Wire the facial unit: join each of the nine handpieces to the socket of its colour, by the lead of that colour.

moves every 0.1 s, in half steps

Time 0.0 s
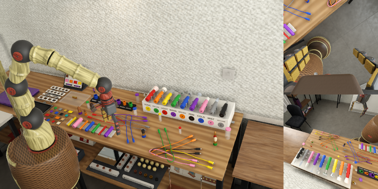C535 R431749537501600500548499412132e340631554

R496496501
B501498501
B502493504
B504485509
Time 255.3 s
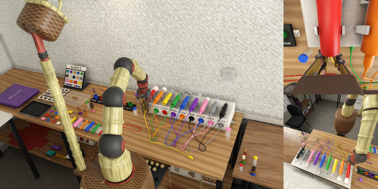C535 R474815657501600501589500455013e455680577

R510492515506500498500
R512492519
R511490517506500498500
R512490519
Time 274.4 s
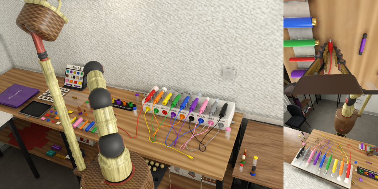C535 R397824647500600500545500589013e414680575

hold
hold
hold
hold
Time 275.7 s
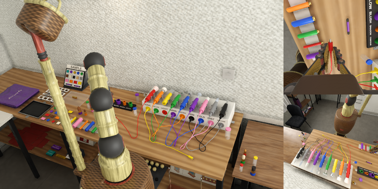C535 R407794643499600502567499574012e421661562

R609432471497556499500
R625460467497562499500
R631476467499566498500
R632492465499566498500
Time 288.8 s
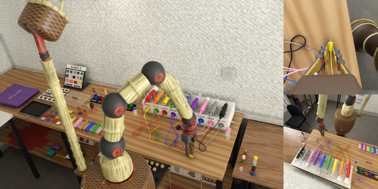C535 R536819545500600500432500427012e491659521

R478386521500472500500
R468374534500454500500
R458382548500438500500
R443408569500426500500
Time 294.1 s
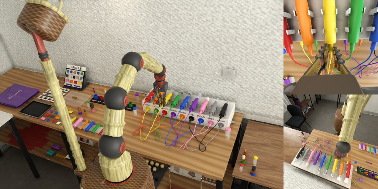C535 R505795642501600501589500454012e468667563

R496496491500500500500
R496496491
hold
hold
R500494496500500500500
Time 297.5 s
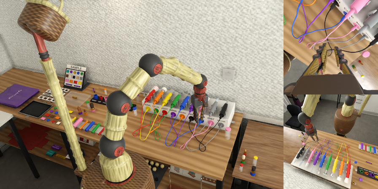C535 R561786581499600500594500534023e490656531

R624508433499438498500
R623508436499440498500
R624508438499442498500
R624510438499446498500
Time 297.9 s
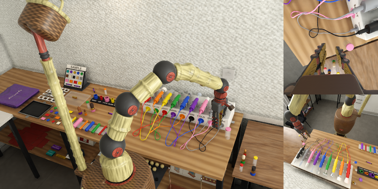C535 R587788567499600500572501570031e505664527

R624514438499452498500
R619530442499458498500
R610552447501464497500
R591578459501476497500
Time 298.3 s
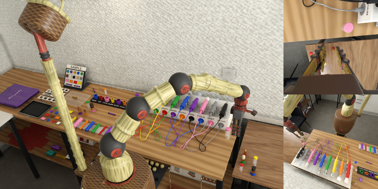C535 R612797555498600500549501587031e521680523

R570592469
R544582481499496496500
R526556490
R509526496
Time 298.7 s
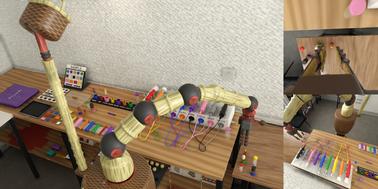C535 R621812551499600499546501589031e531696522

R499508498
hold
hold
hold
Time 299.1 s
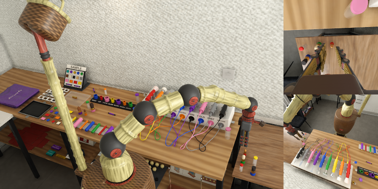C535 R621812551500600499546501589031e531697522

hold
R496496500
R494496500
hold
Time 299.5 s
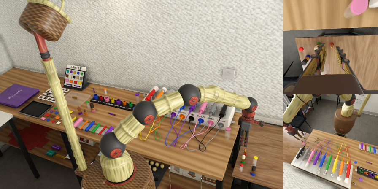C535 R620813552500600499546501589031e531696522

hold
hold
R507514497
R515534494
R515558494
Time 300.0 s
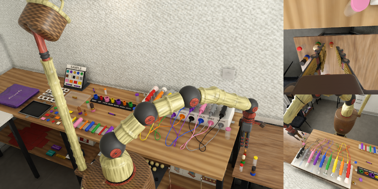C535 R622816551500600499546501589031e533701522

R511568496
R504564499
R497552499
R496536500
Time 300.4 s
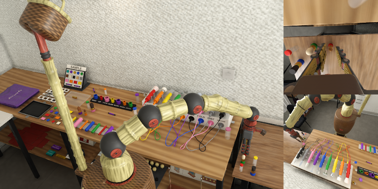C535 R624830551499600499546501589031e536711523

R495526498
R497512499
hold
hold
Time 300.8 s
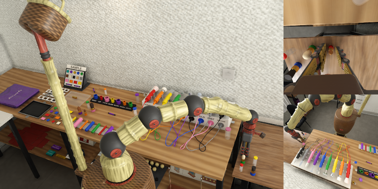C535 R624834551500600499546501589031e536714523

R497494499500500500479
hold
hold
hold
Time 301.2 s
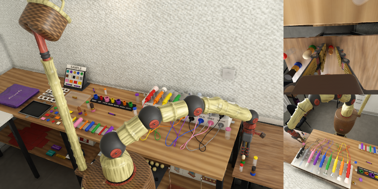C535 R624834551500600499546501589029e536714523

hold
hold
hold
R496496500
hold
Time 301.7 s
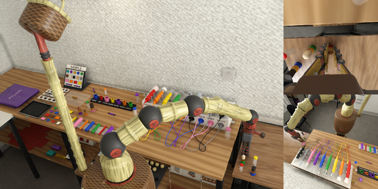C535 R624834551500600499546501589013e536714523

R496496500500500500496
R497496499
hold
hold
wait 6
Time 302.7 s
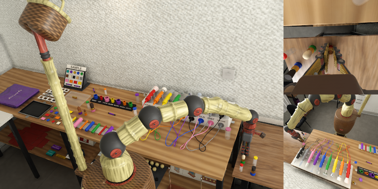C535 R624834551499600499546501589012e536714523

R497472499
R495446498
R493408498
R479394502
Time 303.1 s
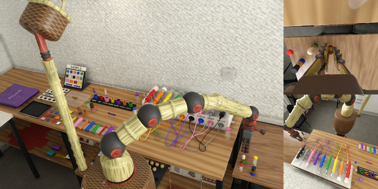C535 R624825550500600499546501589012e534706523

R450402508
R411434515
R389466529
R382484545
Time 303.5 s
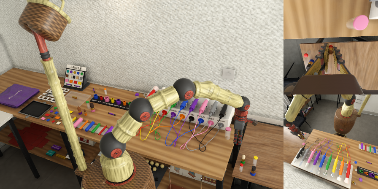C535 R608810554501600500546500589012e524686524

R386496561
R401498572
R441502580
R482510582
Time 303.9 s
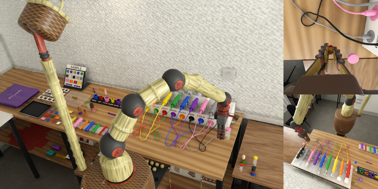C535 R589810569500600499546501589012e514679531

R506528560
R508544533
R502542512
R499528503
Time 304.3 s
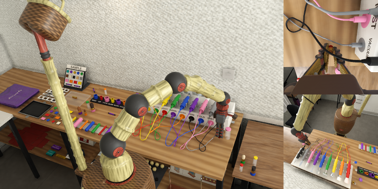C535 R591819578499600499546502589012e517687537

R495512498
R497502497
hold
hold
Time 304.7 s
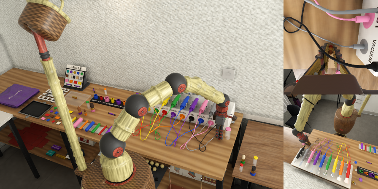C535 R591821578499600499546501589012e518688537

hold
hold
R497498499
R498500501
R498504501
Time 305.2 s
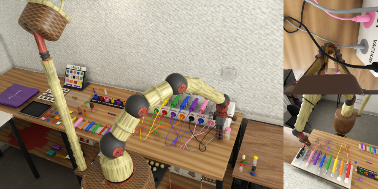C535 R591821578499600499546501589012e518689537

R498504501
R497504499
R497496499
hold
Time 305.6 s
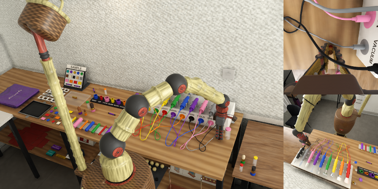C535 R591822578499600499546501589012e518689537

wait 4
R497496499500500500515
hold
hold
hold
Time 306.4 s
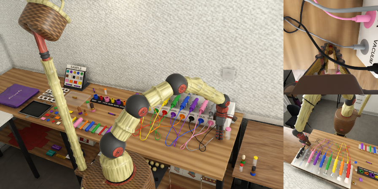C535 R591822578499600499546501589012e518689537

hold
hold
hold
hold
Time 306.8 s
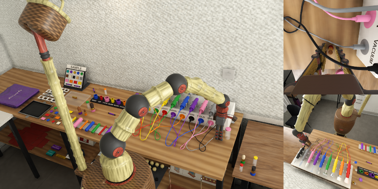C535 R591822578499600499546501589027e518689537

hold
hold
R497476499
R498454501
R498434501501500497500
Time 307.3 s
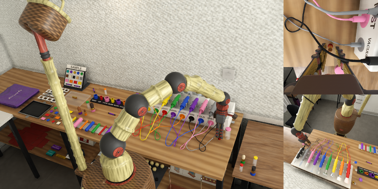C535 R591816578500600499546501589027e517687537

R495432498
R496438495
R495450487501500502510
R485462456
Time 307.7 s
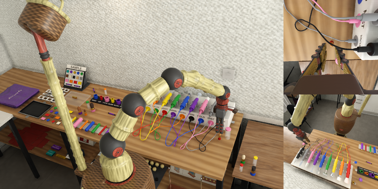C535 R590805576500600500546500589027e513679534

R482466424
R501480401
R534494397
R562512404
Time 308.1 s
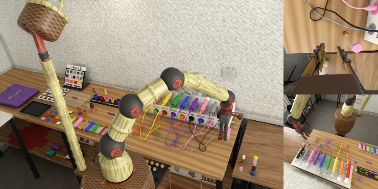C535 R593802556500600501547500589037e513673524

R577518415499500498500
R579520427
R574514435
R556510451
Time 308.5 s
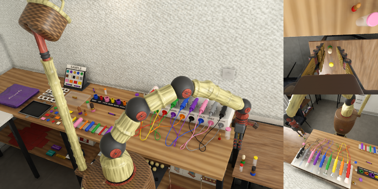C535 R610807541500600501546500589037e523681517

R538506466
R517500483
hold
hold
